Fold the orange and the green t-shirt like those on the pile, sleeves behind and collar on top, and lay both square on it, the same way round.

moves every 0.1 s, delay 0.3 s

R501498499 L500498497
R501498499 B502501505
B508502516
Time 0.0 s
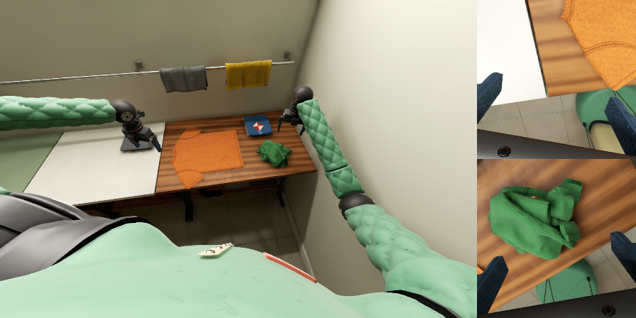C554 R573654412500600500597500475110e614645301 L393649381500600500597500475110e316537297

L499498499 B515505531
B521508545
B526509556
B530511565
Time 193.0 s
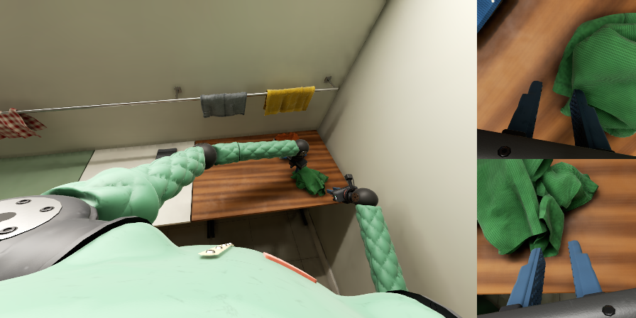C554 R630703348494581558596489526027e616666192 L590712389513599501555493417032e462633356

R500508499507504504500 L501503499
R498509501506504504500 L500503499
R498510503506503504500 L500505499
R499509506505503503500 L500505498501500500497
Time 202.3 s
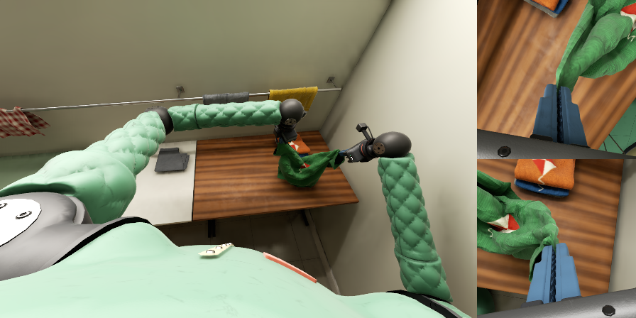C554 R617640363494585553587478545002e638656227 L553639382511596525535519409002e421601375

B476513566
R502499499 B479512559
B482510551
B488507535
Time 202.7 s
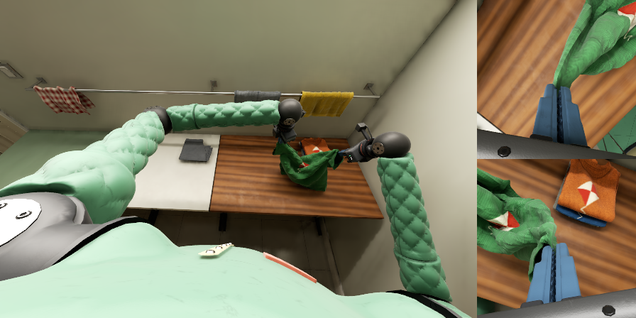C554 R617639363495585553587477545002e639657227 L552639382511596525535519408002e421601375

B494504518
hold
hold
L500498499501500500500
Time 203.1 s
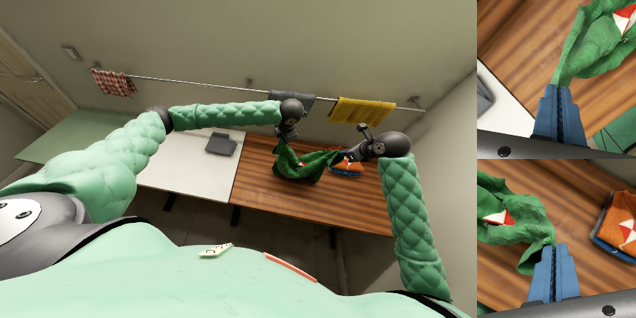C554 R619639364495585553587477544002e641657228 L554639383512596525535519408002e424602376

hold
hold
hold
hold
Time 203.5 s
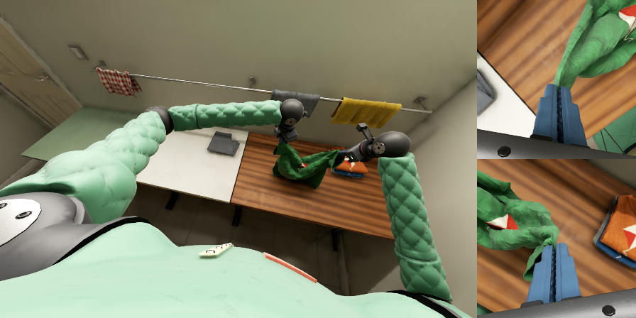C554 R618640364495585553587478545002e639656227 L554639382511596525535520408002e422601375

hold
hold
hold
L498498499
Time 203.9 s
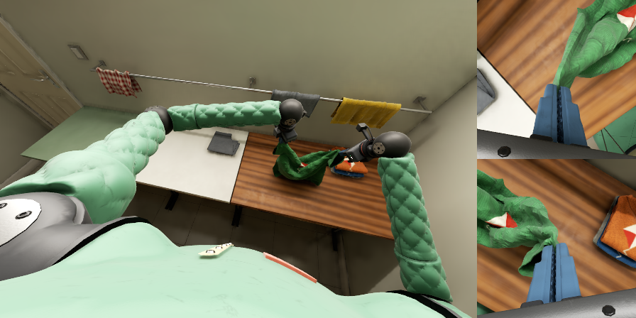C554 R618639364495585553587477545002e640657228 L553639382511596525535520409002e422601376

hold
hold
hold
hold
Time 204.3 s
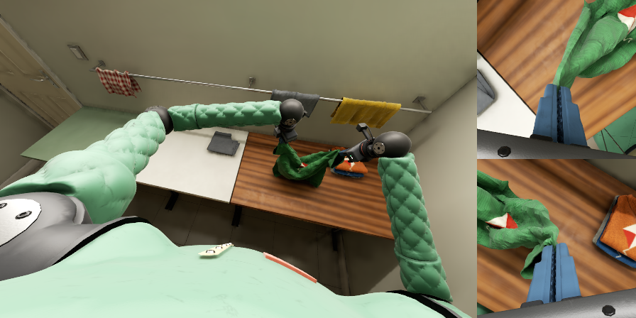C554 R618639364495585553587478545002e639656227 L553639382511596525535520409002e422601375

hold
hold
hold
hold
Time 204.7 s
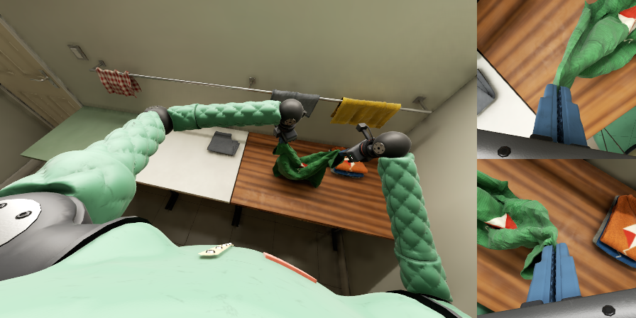C554 R618639364495585553587478545002e640656227 L553639382511596525535520409002e422601376

hold
R498498499
L498498500
R499497500501498499500 L496497501501501500500
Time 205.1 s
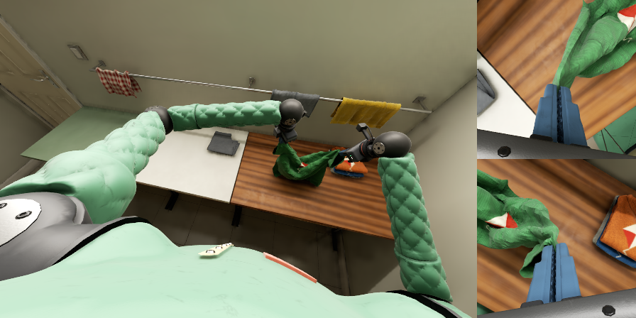C554 R618639364495585553587478545002e639656227 L553639382511596525535520409002e422601376

R500495501501497499500 L494496502502502501500
R500493502502495498500 L491494504503503501500
R501492504503493497500 L487492506503505501500
R501491505503491497500 L484491508504506502500
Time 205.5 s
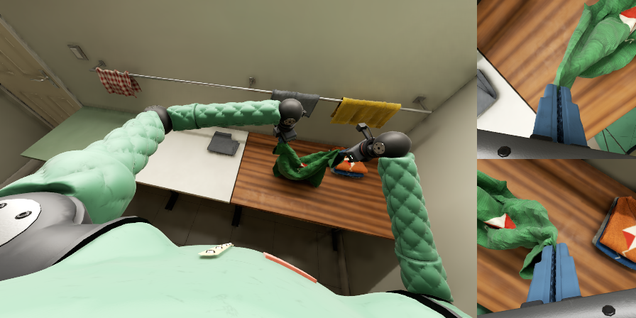C554 R618639364495584553586477546002e640656227 L552639383511596526534521408002e422601376

R501489506503489496500 L481490510505507502500
R502488507504488496500 L480489511506507503500
R503487508505487496500 L478488512507508503500
R503487508505487495500 L477487513507509503500
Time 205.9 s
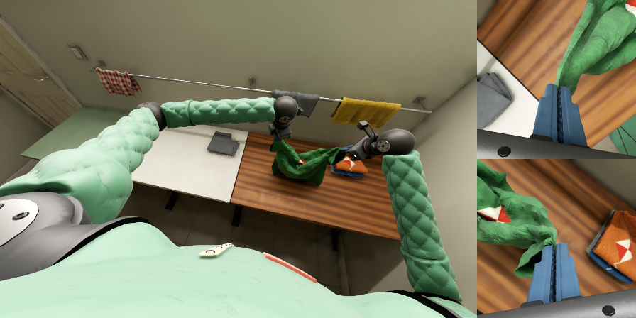C554 R619636366492583555579472554002e643654228 L547636386511595530526527407002e417598376

R503486508505487495500 L476487513507509503500
R503486509505486495500e510490510 L475486514507510503500
R503486509505485495500e509490511 L475486514507510503500
R503486509505485495500 L475486514507509504500
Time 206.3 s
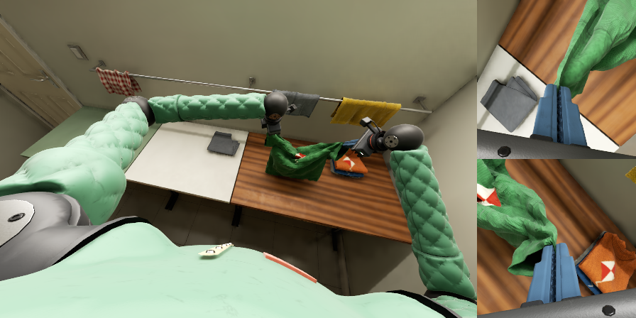C554 R621631370486580559565462566002e649649229 L538631392511592538513537408002e408592376

R502486508505486495500 L476487513507509504500
R502487507505487495500 L478487512507509503500e479484496
R503487507505488496500 L479488512506508502500
R502489506504489496500 L480489511506507502500
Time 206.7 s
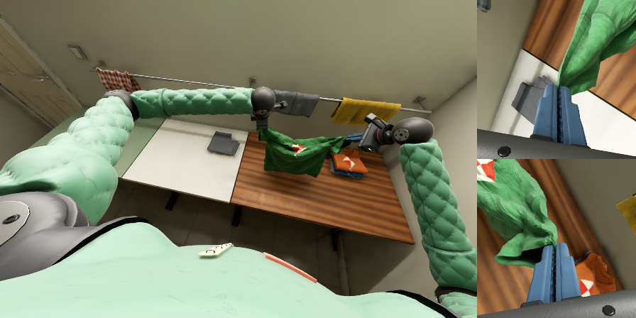C554 R623626374479577560546453575002e654644231 L528626399513588546498547411002e397585375

R501490505504490496500 L483491509505506502500
R501491505503492497500 L485492507504506502500
R501493504502494498500 L489493505503505502500
R500495502501496498500 L492495503502503501500
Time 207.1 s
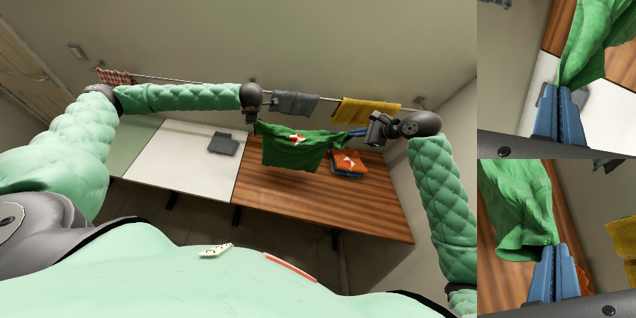C554 R624622377473574561529446579002e659639233 L520621404516584552486554417002e386578372

R500496500501497499500 L495497502501501500500
hold
L498498499501500500500
hold
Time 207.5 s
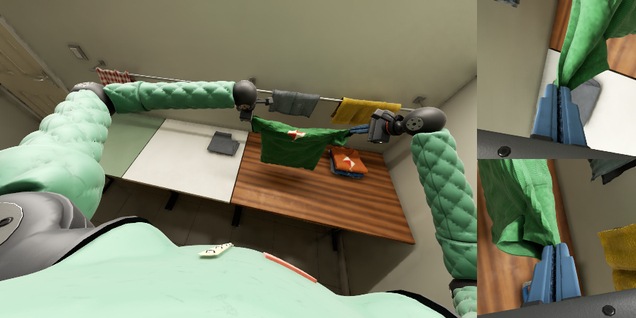C554 R625619379470574561521443579002e661636235 L516619406517582554480557420002e381576370

hold
hold
hold
R498498499 L498499499
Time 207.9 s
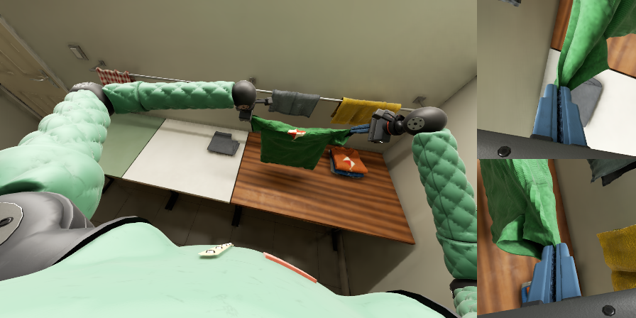C554 R625619379470573561520443579002e661636235 L516619407517582555480557421002e380576370

R497498499
hold
hold
hold
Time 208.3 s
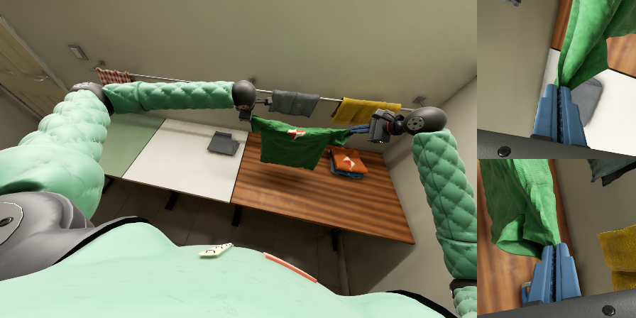C554 R625619379470573561520443579002e661636235 L516619407517582555480557421002e380576370

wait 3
R499498499
hold
R499499502 L499499502
R500499505 L499500506
R501501512501500499500 L500501512
R502503518e491506522 L501503518501500500500
R502504523502500500500 L502504523502500500500
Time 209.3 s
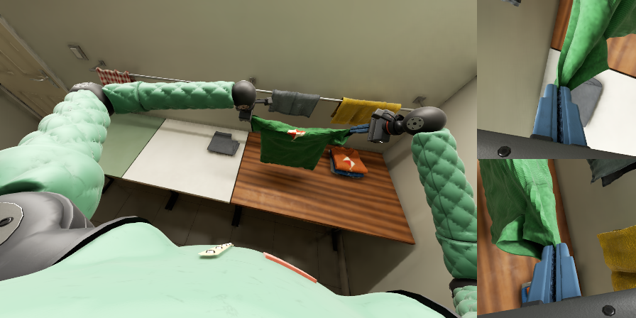C554 R625619380470573561520443579002e661636235 L516619407517582555480558421002e380576370

R503504527 L502505527502500499500
R503505528502501499500 L502506529502500499500e509502504
R503506528 L502507528e509503504
R503508526502500499500 L502508526502500499500e511504504
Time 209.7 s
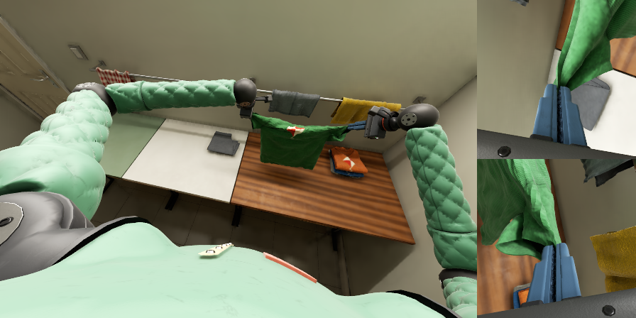C554 R626621387470573562519441579002e659638242 L517621415517581556480558421002e382576371

R502508523 L502508523502500499500
R502508517 L501509517502501500500
R501509511501500500500 L500510511
R499512504 L499512504
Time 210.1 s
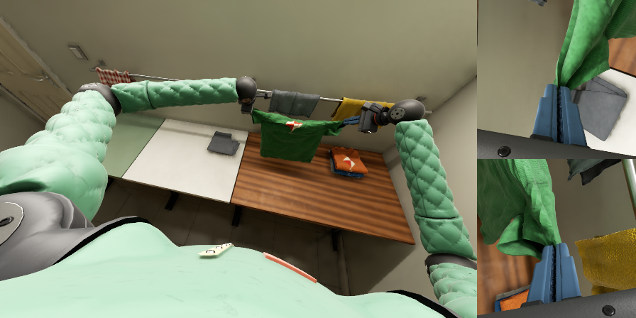C554 R628625400471572563519440577002e655639250 L519625427518580557481560422002e385577371

R499515498 L498515497
R498518494 L497519491
R498521492e492511495 L496521488
R497523489 L495524484
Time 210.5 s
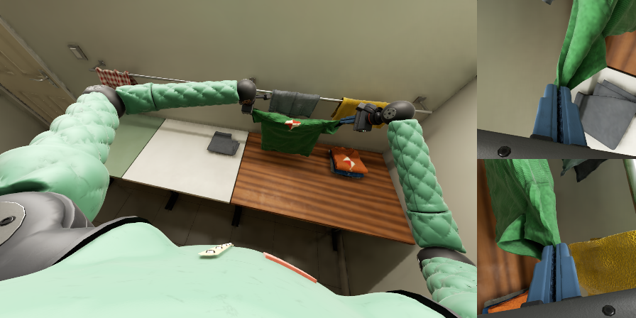C554 R629630405470571564519439577002e653640253 L520630433518579558480561423002e386579371

R495525486 L494525481e500512496
R494525481 L493526477
R494528476 L493529472
R493529473 L492529469
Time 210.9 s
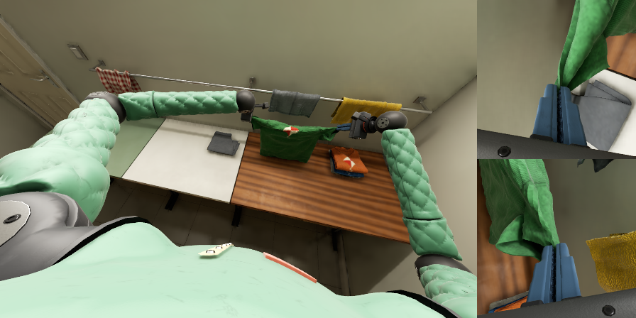C554 R629640402470571564519439577002e651644248 L518640428518579559480561423002e385584370

R492530471e492511474 L492530468
R492530471 L492531468
R492532471 L491533468
R492534469 L490534466
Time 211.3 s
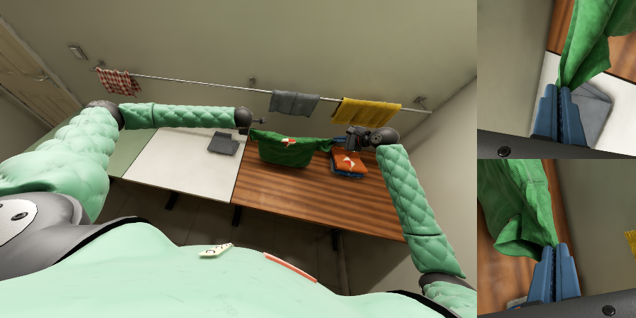C554 R626652393471571564519439577002e650647236 L516652417518579559480561423002e382591366

R492536467e490508468 L490535465e496519489
R492535466e489508468 L490535464e497519489
R492535465 L490535464e497520488
R492533466 L490534464e497520487
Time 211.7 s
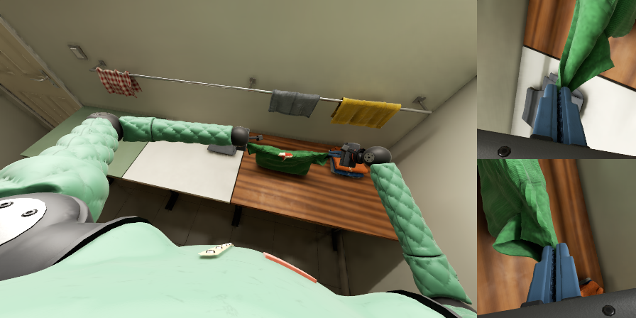C554 R623667381471571564519439577002e648650221 L512667404518579559480561423002e379599361

R492532467 L491532465e498519487
R492529469 L491530467e498518487
R492527470 L491528469e498518487
R493526471501500499500 L491526470501500500500e498516488
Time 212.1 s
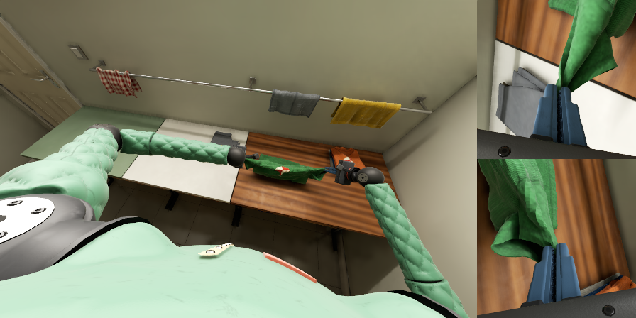C554 R620682367471571564519439577002e644653205 L508682389518579559480561424002e376607355

R493525472 L491525471e499516488
R493524472501500500500 L492524471501500499500e499516487
R494522473502500500500 L492523471502500499500e499515487
R494521473 L492522471
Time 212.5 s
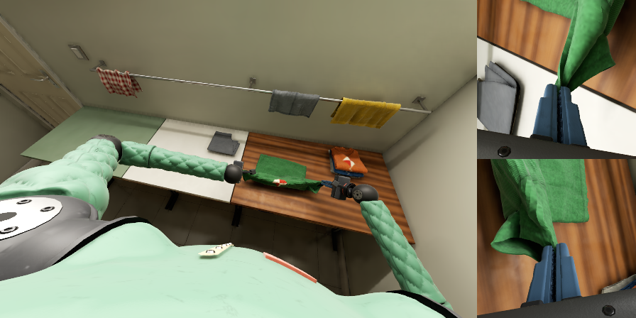C554 R617695354471571564519438576002e640652193 L505695376518579559480562424002e375615350

R493520473502500499500 L492520473502500500500
R493521470502501498500 L491521471502500500500
R493520468502502497500e482501473 L491521468502500499500
R493517470501503496500e478503474 L491518471502500499500
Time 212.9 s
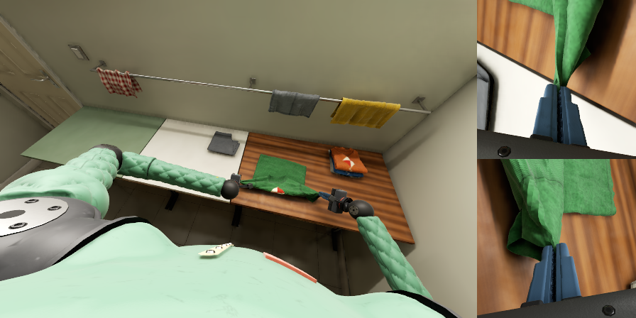C554 R615705343471569566519437575002e636651181 L502706364519577561481563425002e373621344

R494513475501503496500e479504479 L492513476502500499500
R497508485501503497500e486503488 L495508485502500500500
R499503494e494502497
Re499502502
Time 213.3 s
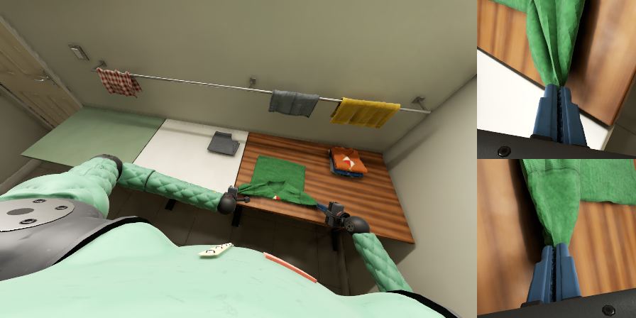C553 R612714330475569568518434573002e630650169 L498714352519575563482566427002e372628337

hold
hold
hold
hold
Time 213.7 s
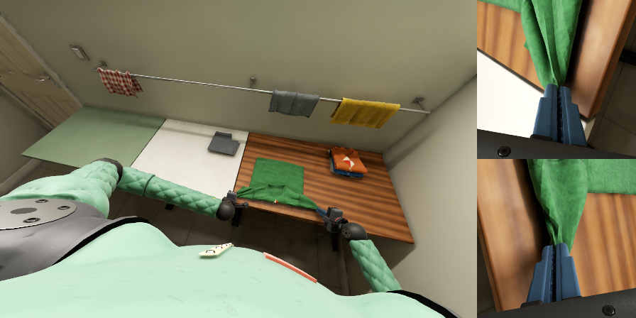C553 R611717327479569569519433572002e626651166 L497717348519574564482567428002e372630336

hold
L499499499
hold
hold
